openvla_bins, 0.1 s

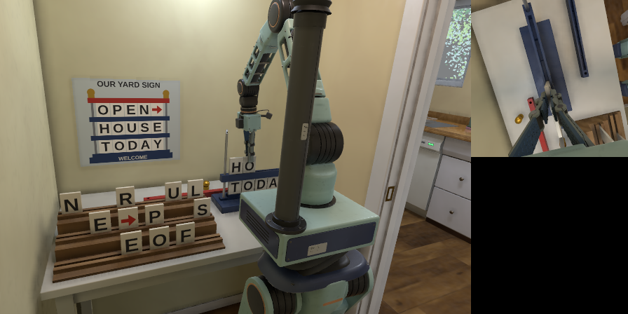R 58 0 1238, 4 94 33, 40 29 -87, 7. Base. Camera 572, 6 -95 -30

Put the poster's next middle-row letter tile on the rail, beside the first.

128 128 128 128 128 128 45 128 128 128
